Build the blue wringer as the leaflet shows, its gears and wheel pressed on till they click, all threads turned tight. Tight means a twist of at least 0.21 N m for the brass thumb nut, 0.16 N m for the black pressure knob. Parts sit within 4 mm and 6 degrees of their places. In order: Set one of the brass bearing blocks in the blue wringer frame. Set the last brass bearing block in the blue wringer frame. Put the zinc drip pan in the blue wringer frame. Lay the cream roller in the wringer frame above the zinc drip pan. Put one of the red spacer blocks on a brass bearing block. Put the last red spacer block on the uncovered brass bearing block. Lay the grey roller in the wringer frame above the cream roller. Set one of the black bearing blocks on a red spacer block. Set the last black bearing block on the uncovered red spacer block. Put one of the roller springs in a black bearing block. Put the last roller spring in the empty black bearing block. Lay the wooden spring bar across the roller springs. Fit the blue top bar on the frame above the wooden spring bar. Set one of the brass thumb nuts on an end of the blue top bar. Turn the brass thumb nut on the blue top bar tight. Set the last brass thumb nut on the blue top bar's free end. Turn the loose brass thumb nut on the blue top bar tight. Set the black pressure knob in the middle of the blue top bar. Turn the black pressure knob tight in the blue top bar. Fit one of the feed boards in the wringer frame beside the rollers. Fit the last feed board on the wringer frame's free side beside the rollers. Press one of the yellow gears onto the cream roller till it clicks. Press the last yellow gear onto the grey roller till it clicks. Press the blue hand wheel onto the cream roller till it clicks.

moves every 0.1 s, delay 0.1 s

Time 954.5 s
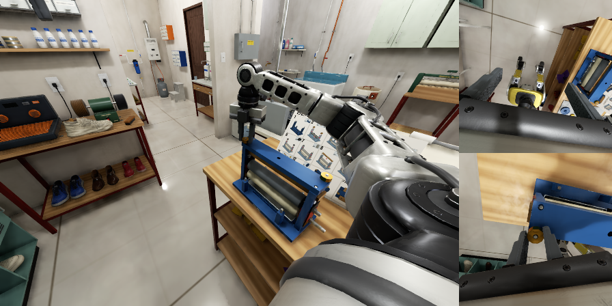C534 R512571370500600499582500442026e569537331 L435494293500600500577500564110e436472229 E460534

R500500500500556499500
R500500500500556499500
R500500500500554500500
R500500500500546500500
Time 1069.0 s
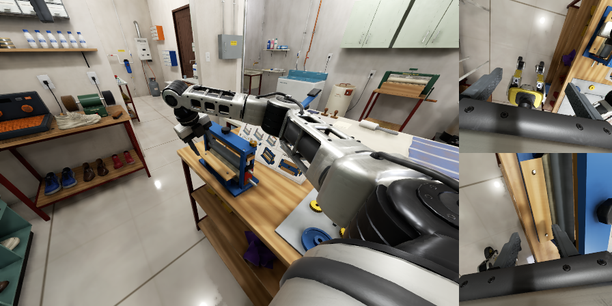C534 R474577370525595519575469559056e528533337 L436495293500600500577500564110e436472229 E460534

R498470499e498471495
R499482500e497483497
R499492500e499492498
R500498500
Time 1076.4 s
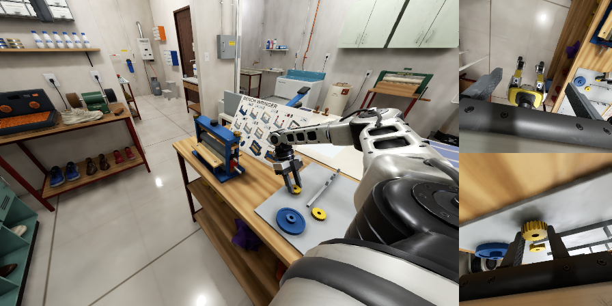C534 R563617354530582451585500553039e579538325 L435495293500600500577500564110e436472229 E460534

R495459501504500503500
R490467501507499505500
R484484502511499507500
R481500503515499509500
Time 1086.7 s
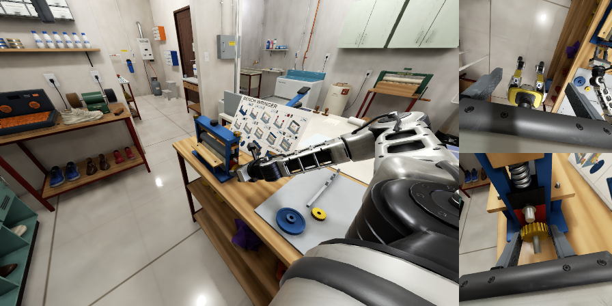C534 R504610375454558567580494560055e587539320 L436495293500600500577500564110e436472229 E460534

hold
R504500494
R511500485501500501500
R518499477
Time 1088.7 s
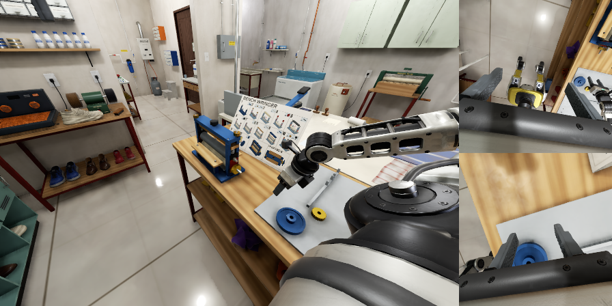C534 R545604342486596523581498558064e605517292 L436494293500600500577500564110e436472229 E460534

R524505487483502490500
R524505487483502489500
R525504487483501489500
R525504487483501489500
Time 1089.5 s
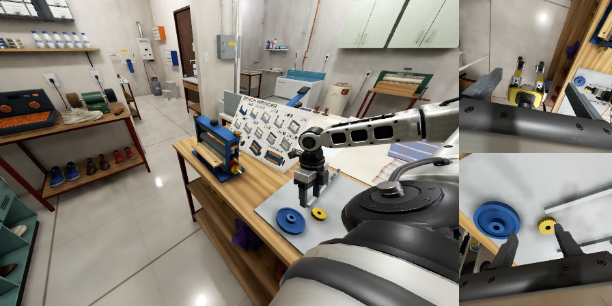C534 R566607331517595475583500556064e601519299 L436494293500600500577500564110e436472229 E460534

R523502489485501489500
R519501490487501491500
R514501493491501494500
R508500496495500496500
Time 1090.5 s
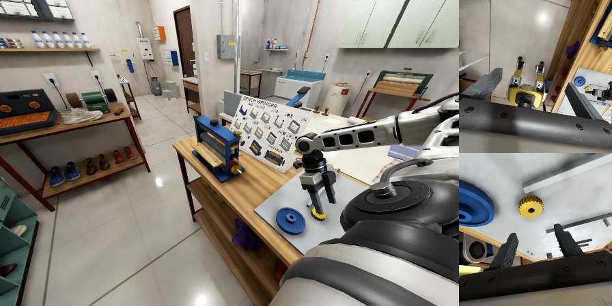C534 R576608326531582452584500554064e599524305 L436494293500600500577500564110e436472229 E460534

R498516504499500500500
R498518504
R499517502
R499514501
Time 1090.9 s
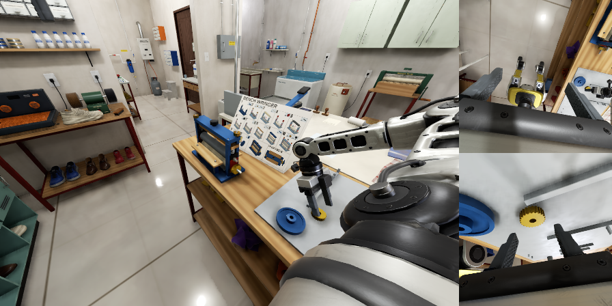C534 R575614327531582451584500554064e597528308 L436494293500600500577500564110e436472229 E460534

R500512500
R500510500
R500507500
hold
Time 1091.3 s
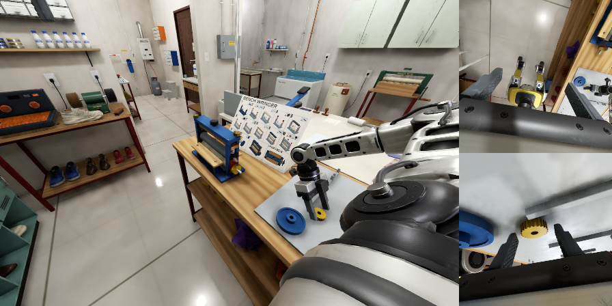C534 R575619327531582451584500554064e596531310 L436494293500600500577500564110e436472229 E460534

hold
R500500500
hold
R500500500500500500460
R500500500500500500460
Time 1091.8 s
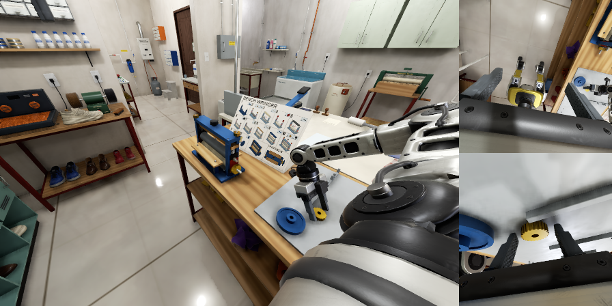C534 R575620327531582452584500554062e596531310 L436494293500600500577500564110e436472229 E460534

R500500500500500500460
R500500500500500500490
R500495500500500500490
R500487500500500500490
R500475500
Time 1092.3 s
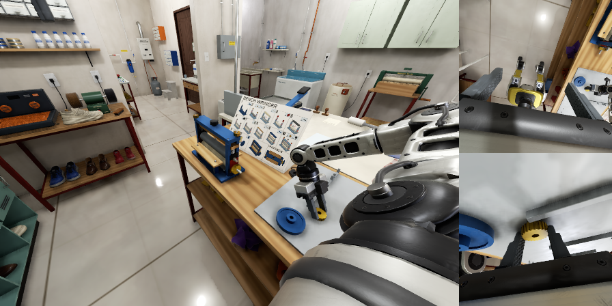C534 R575619327531582452584500554040e596531310 L436494293500600500577500564110e436472229 E460534

R500463500
R496458502502500501500e509486485
R490460506505500503500
R483472510509499507500
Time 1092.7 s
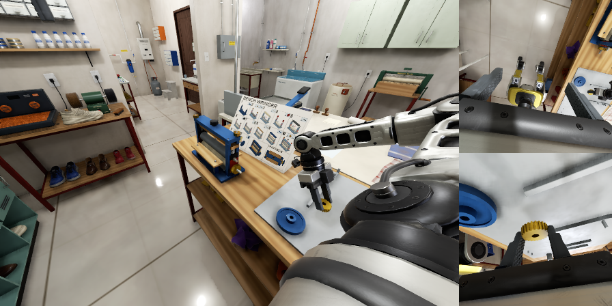C534 R575606328530583453584500554040e599525305 L436495293500600500577500564110e436472229 E460534

R477489514513499509500
R473500517516499510500
R471503518517499511500
R471503518517498511500
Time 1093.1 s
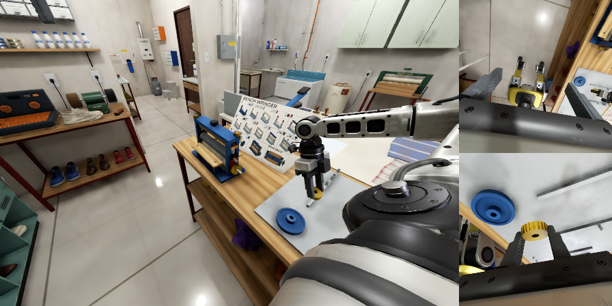C534 R566599333521593469583500555040e601522301 L436495293500600500577500564110e436472229 E460534

R472503518516498511500
R472502517516499511500
R472501517517499511500
R472501518517499511500
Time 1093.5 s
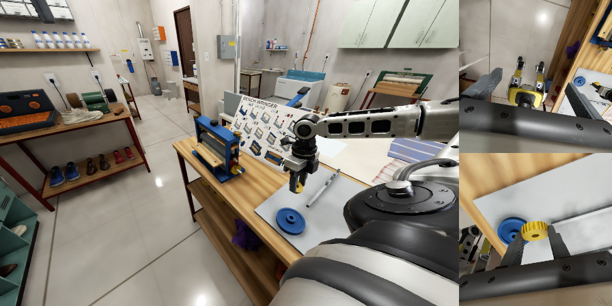C534 R553600341506600493582500557040e602522300 L436495293500600500577500564110e436472229 E460534

R472501518516499511500
R471501518516499511500
R471500517517498511500
R472499517517498511500
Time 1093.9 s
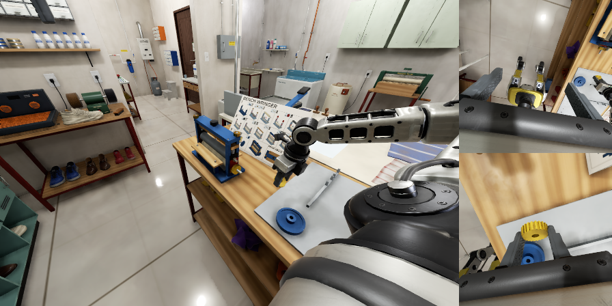C534 R541601348490598517581498558040e602522299 L436495293500600500577500564110e436472229 E460534

R472499517517499510500
R472499518517499510500
R472499517516499511500
R472498517516499511500
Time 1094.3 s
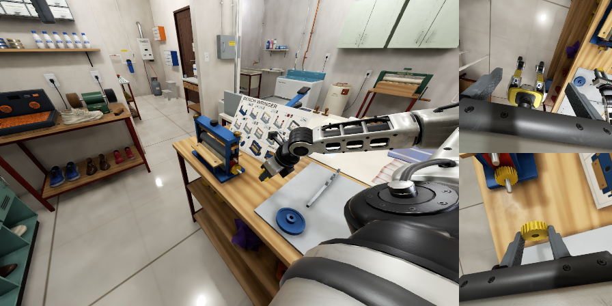C534 R529600356475588540581496559040e601524301 L436495293500600500577500564110e436472229 E460534

R472498517517498511500
R473498516517498510500
R475497516516499510500
R479497513513499509500
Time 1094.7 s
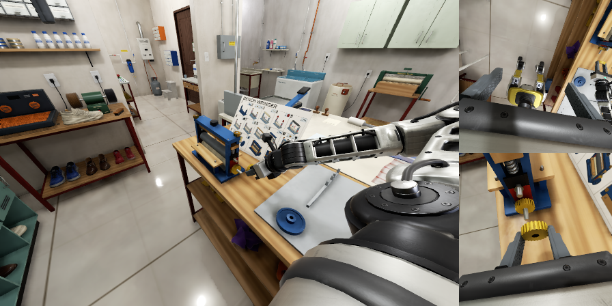C534 R517600363461571558580495560040e599529306 L436495293500600500577500564110e436472229 E460534

R485498509510499506500
R491498506506500503500
hold
hold
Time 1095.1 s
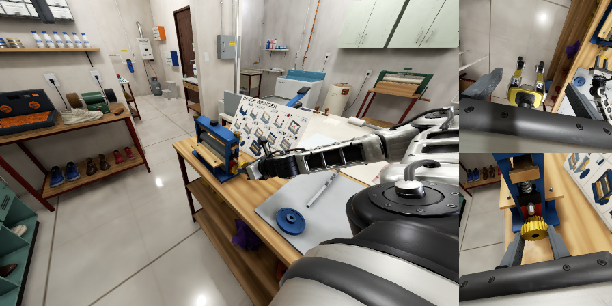C534 R510599367454558567580493560040e596533310 L436495293500600500577500564110e436472229 E460534

hold
R500500500
hold
R497500504500500501500
R494500508
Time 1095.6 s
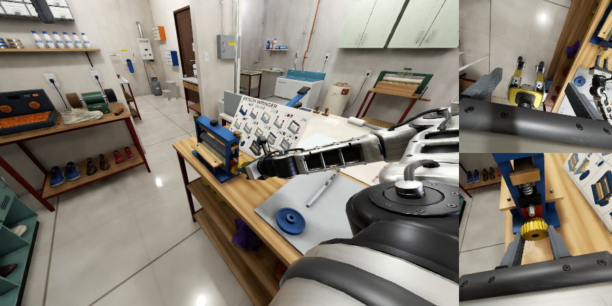C534 R510599367454558568580493560040e596534310 L436495293500600500577500564110e436472229 E460534

R492500509
R493500508
R496499505
hold
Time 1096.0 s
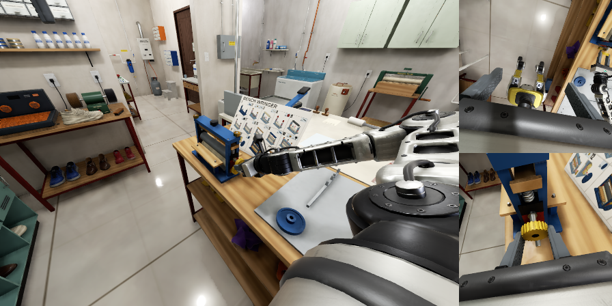C534 R507599371454557568580494560040e594535312 L436495293500600500577500564110e436472229 E460534

hold
R500500500
hold
R499500502
R497500504
R496500505
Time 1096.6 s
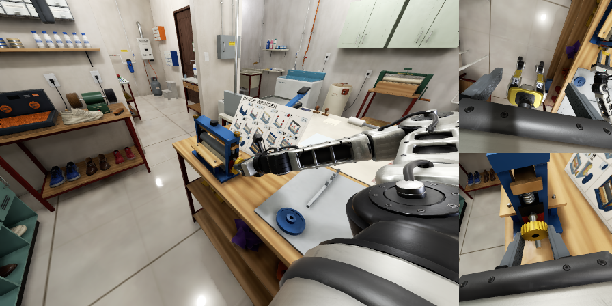C534 R507599371454557568580494560040e594536313 L436495293500600500577500564110e436472229 E460534

R497500504
R497500504
R497500504
R496500504
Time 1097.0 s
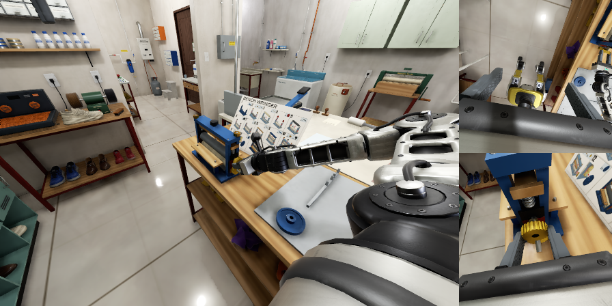C534 R506599373454557568580494560040e593537314 L436495293500600500577500564110e436472229 E460534

R497500505
R497500505
R497500504
R496500504
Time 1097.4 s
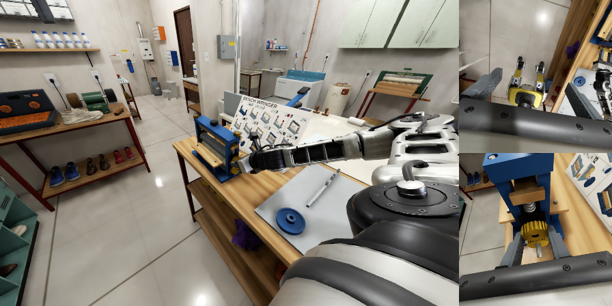C534 R504599375454557568580494560040e591538315 L436495293500600500577500564110e436472229 E460534

R497500505501500500500
R496500505
R495500507
R494500508
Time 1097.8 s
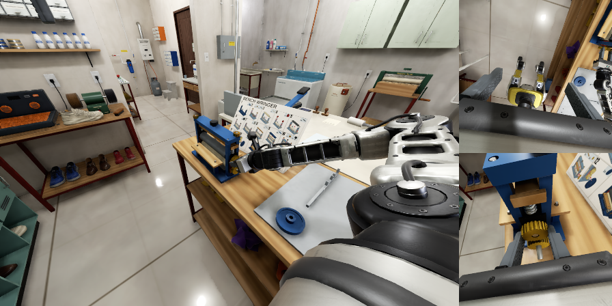C534 R503599376454557568580494560040e590539316 L436495293500600500577500564110e436472229 E460534

R493500510
R492500512 L498501502
R491501513
R490501515
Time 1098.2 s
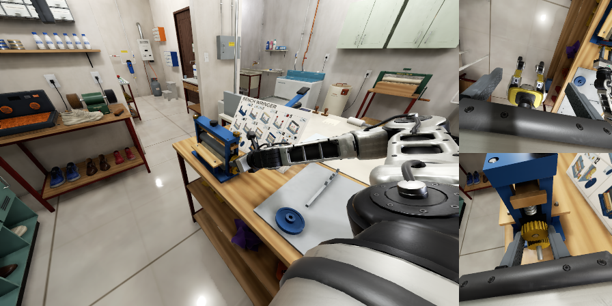C534 R503599377454558567580494560040e590539317 L436495293500600500577500564110e435472230 E460534

R499501502500500500500
hold
R498502502501500501500
hold
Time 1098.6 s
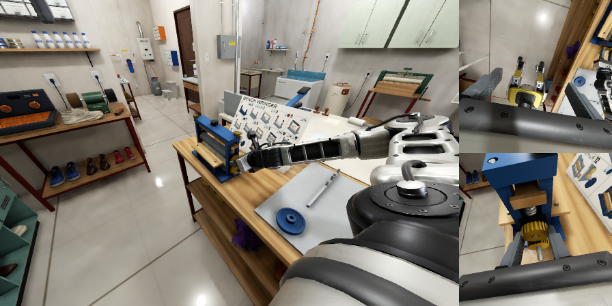C534 R503599376455558567580493560040e591538316 L436495293500600500577500564110e436472229 E460534

R498501502
L500501502
R499501501501499501500
R500501499 L500500501
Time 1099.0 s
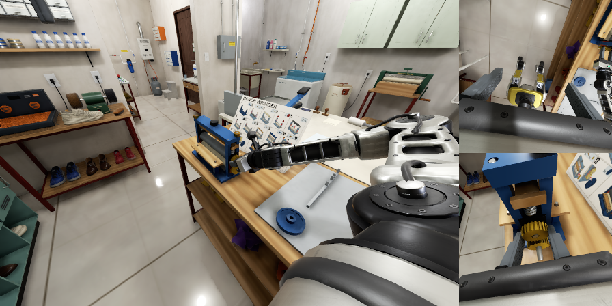C534 R503599376454558568580494560040e591539316 L436495293500600500577500564110e436472229 E460534

R502501497
R503501495
R504501494
R504501494
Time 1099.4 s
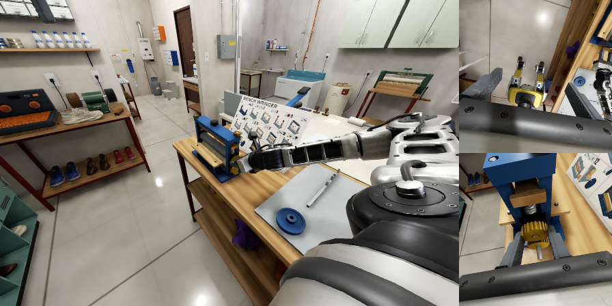C534 R504599375454557568580494560040e591538315 L436495293500600500577500564110e436472229 E460534

R504501495
R504501494
hold
hold
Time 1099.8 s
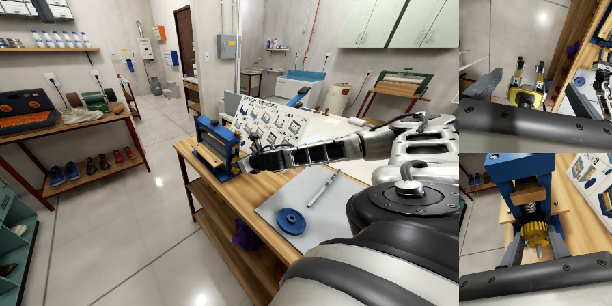C534 R504599375453556568580494560040e592538314 L436495293500600500577500564110e436472229 E460534

R502501497
R500501500
R500501500
R499501500499500500515
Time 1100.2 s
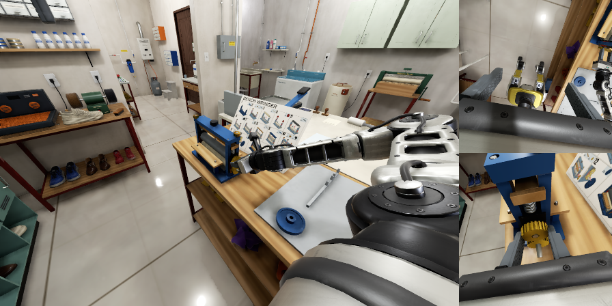C534 R504599375453556568580494560040e591538315 L436495293500600500577500564110e436472229 E460534

hold
hold
hold
R501499499
R506500493
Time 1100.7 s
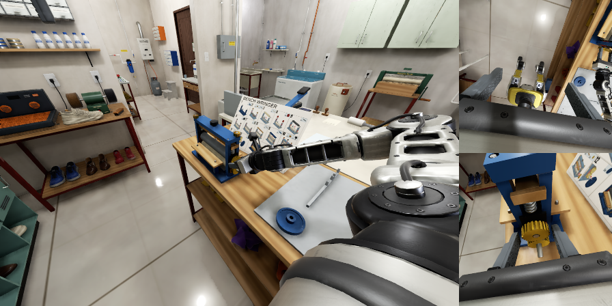C534 R504599375453557568580494560055e591538315 L436495293500600500577500564110e436472229 E460534

R511500486500500499500
R515497480 L500500499
R518492476
R520480474499500499500
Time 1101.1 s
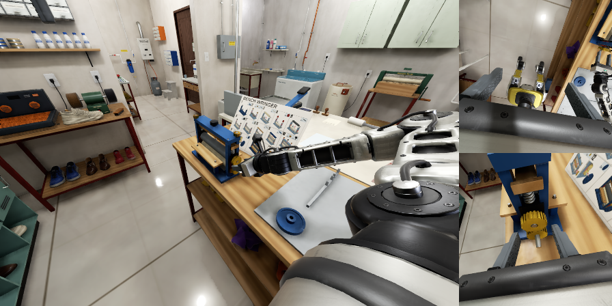C534 R508598370454557568580494560055e595535312 L436495293500600500577500564110e436472229 E460534

R520471475497500498497 L500500500
R519478477493500495500
R518493478488500492500
R515504481485500490500
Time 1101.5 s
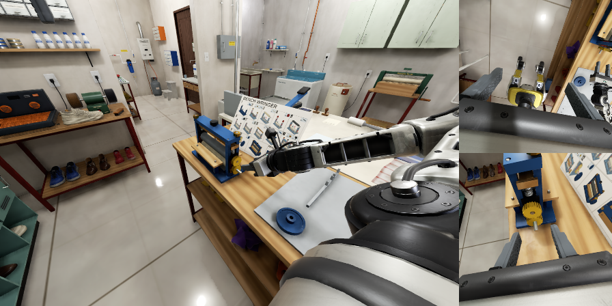C534 R516589359456562565580494560052e602524301 L436495293500600500577500564110e436472229 E460534

R514509483485500489500
R514512484485500488500
R514512484485500488500e499499503
R513511484484500489500
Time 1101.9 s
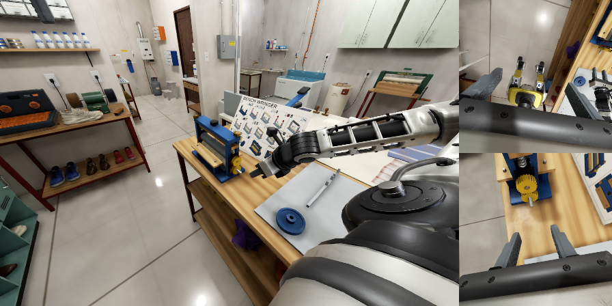C534 R523592351468581550579494561052e601518299 L436495293500600500577500564110e436472229 E460534

R513510483484500489500
R514511483484500489500
R514511483485500489500
R514510483485500489500
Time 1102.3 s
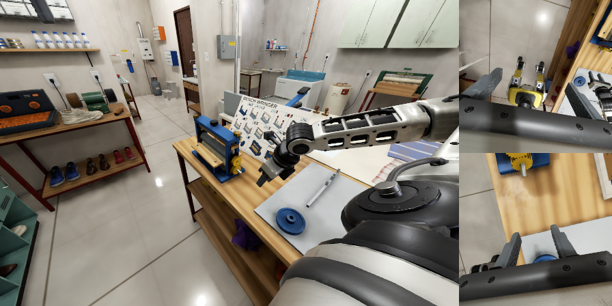C534 R529597344482594529578495563052e600519301 L436495293500600500577500564110e436472229 E460534

R514509483485501488500
R514508483485501488500
R514508483485500489500
R515509483485500489500
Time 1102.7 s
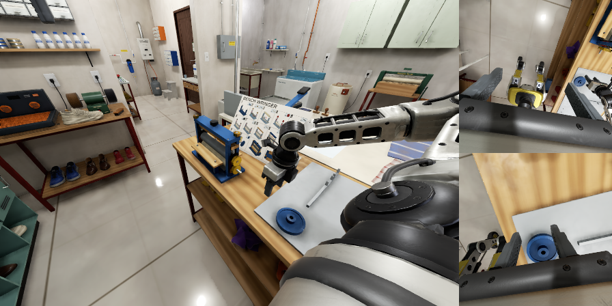C534 R534601337499600508577496563052e598523306 L436495293500600500577500564110e436472229 E460534

R514508484485500489500
R514507484485500488500
R514507483485500488500
R514507483485500489500
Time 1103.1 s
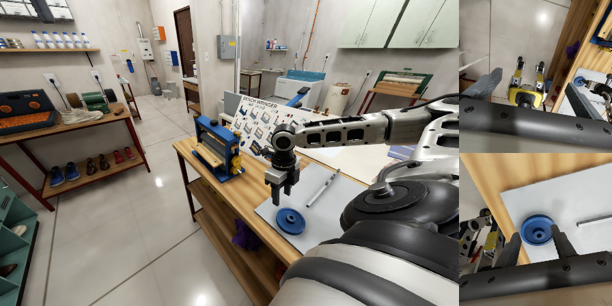C534 R541604330515598486577498564052e596529310 L436495293500600500577500564110e436472229 E460534

R514506484485500489500
R513506485485500489500
R512505486487500490500
R509504489490500492500
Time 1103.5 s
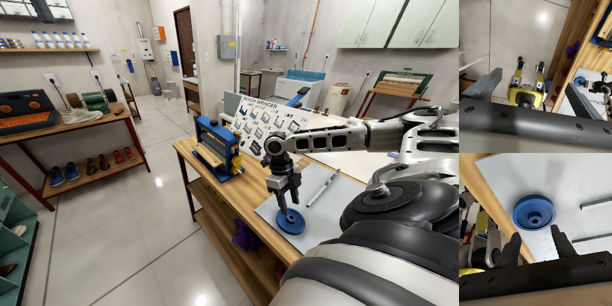C534 R546607323530589465577500564052e592536314 L436495293500600500577500564110e436472229 E460534

R506503493494500495500
R503501497497500497500
R501500499499500499500
hold
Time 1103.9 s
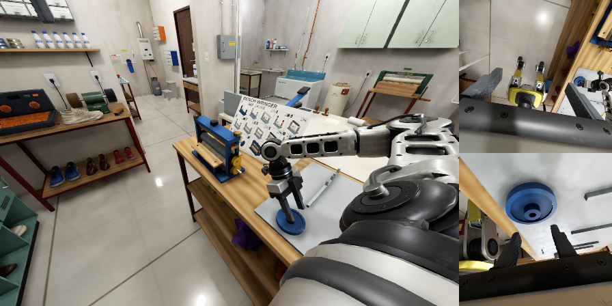C534 R549608320537581456576500564052e591539316 L436495293500600500577500564110e436472229 E460534

R500500500
hold
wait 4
R499506501
R498512503
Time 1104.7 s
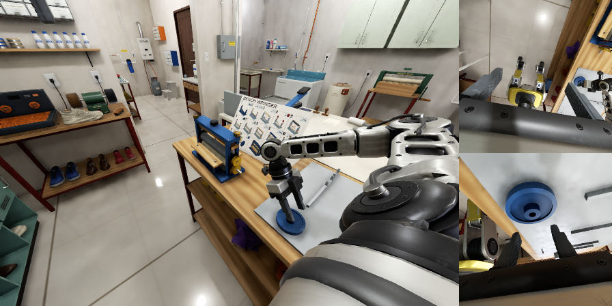C534 R549608320537582456576500564052e591539316 L436495293500600500577500564110e436472229 E460534

R498515504
R499515503
R499513501
R500510500501500501500
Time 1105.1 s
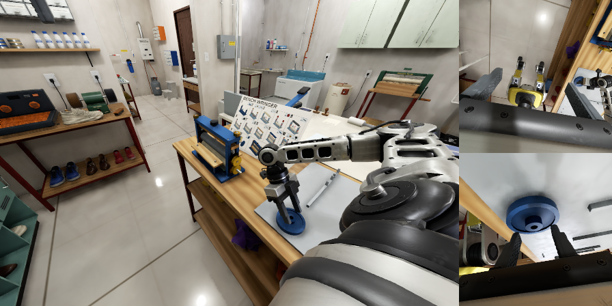C534 R549614321537581455577500564052e589543317 L436495293500600500577500564110e436472229 E460534

R500509500
R500507500
R500505500
hold
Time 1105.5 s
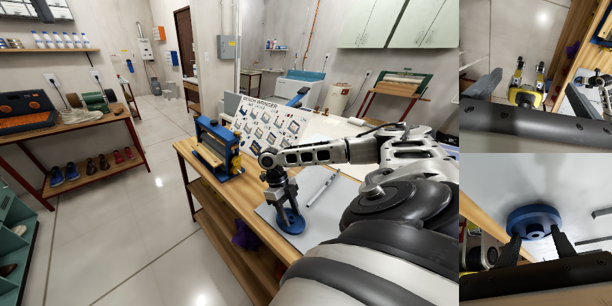C534 R549618321537582456577500564052e589544317 L436495293500600500577500564110e436472229 E460534

R500500500
hold
R500500500500500500460
R500500500500500500460
R500500500500500500460
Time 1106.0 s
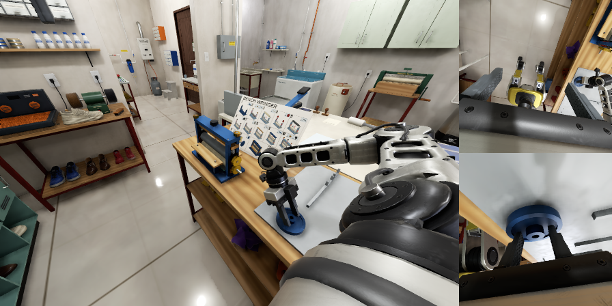C534 R549618321537582456577500564030e589544317 L436495293500600500577500564110e436472229 E460534

R500500500500500500490
R500499500500500500490
R500492500500500500490
R500482500
R500468500
